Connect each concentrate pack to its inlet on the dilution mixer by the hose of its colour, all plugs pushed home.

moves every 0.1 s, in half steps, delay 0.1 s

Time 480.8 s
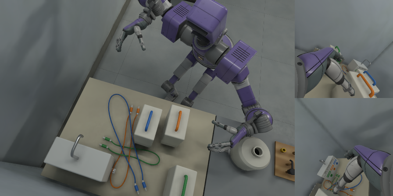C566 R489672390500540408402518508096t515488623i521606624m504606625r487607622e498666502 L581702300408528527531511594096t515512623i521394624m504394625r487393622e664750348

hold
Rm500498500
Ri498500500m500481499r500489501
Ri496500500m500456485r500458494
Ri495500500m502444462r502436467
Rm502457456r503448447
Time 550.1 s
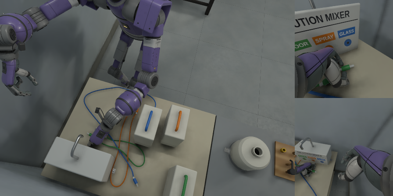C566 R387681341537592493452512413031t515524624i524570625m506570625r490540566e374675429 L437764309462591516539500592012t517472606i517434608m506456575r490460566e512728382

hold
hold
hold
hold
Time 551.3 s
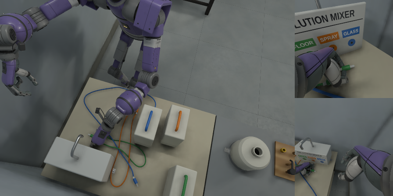C566 R387681341537592493452512413031t515524624i524570625m506570625r490540566e374675429 L439764308461591513533500595005t517469607i518441608m506456574r490460566e513729383

Lt501489495i502511494
Lt501489495i502510495m500500497r500500497
Lm500500497r500500497
Lm500500497
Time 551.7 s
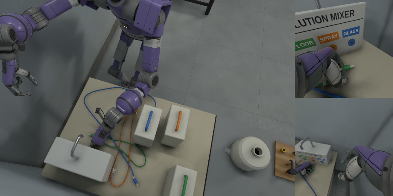C566 R387681341537592493452512413031t515524624i524570625m506570625r490540566e374675429 L439764308461591513533500595003t518467606i519442607m506456570r490459562e513729383

L500496500i502510495m500500497r500500497
L500490500500498502500t501490495m500500497r500499497
L502480500503492507500
L503474503503486513500m500500497r500499497
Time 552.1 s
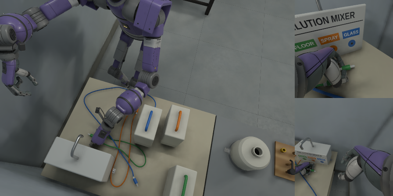C566 R387681341537592493452512413031t515524624i524570625m506570625r490540566e374675429 L440762308459590513530500595003t518467606i520442608m506456567r490459559e513730383

L503472505504482517500
L505474505504480519500t501490495m500500497r500499498
L503480503505484515500
L503486503504490511500
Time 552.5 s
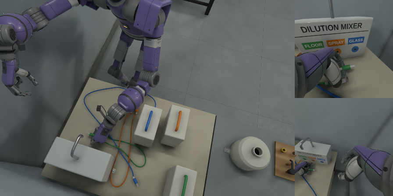C566 R387681341537592493452512413031t515524624i524570625m506570625r490540566e374675429 L440756309447584509518501598003t518467606i520442608m506456564r490457556e514732387

Lm500499499r500499499
L500498502500498502500
hold
hold
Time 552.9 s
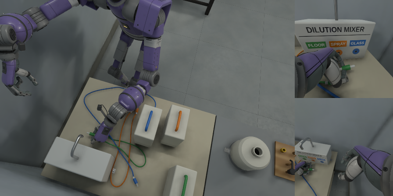C566 R387681341537592493452512413031t515524624i524570625m506570625r490540566e374675429 L440755309445583508516501599003t518467606i520442608m506455563r490456556e514733388

hold
L502490502500498500500t501487493i501513493
L501478504502496500500t502481489i502518488m500500501r500501500
L503460507502494500500t502480489i502519488
L502446509502494500500e504494491
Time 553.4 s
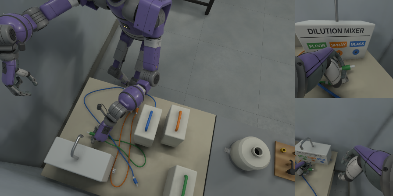C566 R387681341537592493452512413031t515524624i524570625m506570625r490540566e374675429 L440752309444583508514500599002t517466606i520442608m506455563r490457556e514733388

L503430513502490500500i503519488
L505418515504488501500
L504408517504488501500
L506408518504488501500
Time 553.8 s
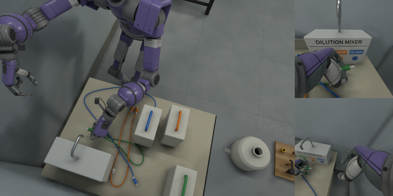C566 R387681341537592493452512413031t515524624i524570625m506570625r490540566e374675429 L441737312443582505506498600002t516466606i519443607m506455563r490457556e514731385

L506408518504486501500
L504408517504486499500
L504408517504488499500
L504412517504488501500
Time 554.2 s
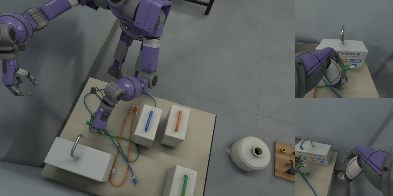C566 R387681341537592493452512413031t515524624i524570625m506570625r490540566e374675429 L442718315443582502496496600002t516466606i519443607m506455563r490457556e509726379

L505424513504490501500
L504434511504492501500
L502452509502494498500
L501470506
